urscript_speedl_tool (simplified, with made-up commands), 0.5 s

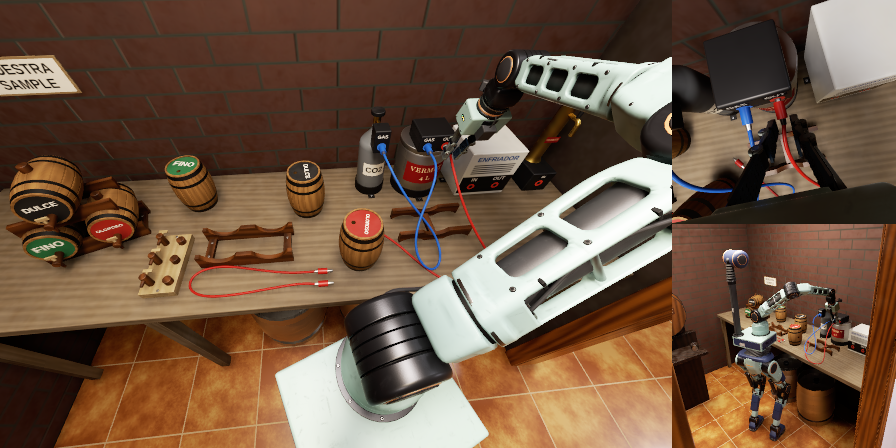R 344 464 637, -4 93 36, 100 0 10, 24. Base. Head -26 52. Camera 700, 0 78 62, 100 0 0

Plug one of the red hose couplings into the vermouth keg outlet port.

speedl(in_tool([0.000, -0.002, 0.000, 0.00, 0.00, 0.00]), a=5)
rq_move(255)
set_base([0.000, 0.000, 0.000])
set_head([0.00, 0.00])
